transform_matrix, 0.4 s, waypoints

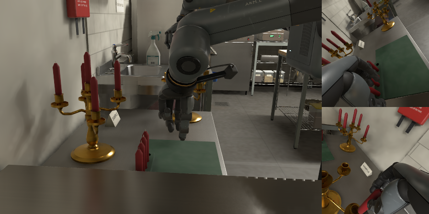R 558 -473 1128, -10 17 -98, 87 50 -1, 13, tips 17 33 123, 25 62 124, 6 62 125, -14 43 56. L 519 382 1023, -1 0 -100, -34 94 0, 37, tips 17 -20 123, 26 -74 125, 6 -73 125, -13 -40 66. Base. Camera 510 1035 1280, 8 -95 -30, -100 -8 1
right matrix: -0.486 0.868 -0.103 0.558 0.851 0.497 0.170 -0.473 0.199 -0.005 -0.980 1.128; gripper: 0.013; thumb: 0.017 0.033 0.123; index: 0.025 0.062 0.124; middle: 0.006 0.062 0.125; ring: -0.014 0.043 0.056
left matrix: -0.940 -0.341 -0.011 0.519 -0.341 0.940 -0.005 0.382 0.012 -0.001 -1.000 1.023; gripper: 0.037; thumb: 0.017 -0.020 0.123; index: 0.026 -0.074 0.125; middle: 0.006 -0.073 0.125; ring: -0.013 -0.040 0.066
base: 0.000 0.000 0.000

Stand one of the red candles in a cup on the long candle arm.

right matrix: -0.489 0.868 -0.087 0.554 0.852 0.496 0.164 -0.466 0.186 0.006 -0.983 1.127; gripper: 0.000; thumb: 0.018 0.042 0.121; index: 0.025 0.057 0.123; middle: 0.006 0.057 0.123; ring: -0.013 0.043 0.056
left index: 0.027 -0.074 0.125
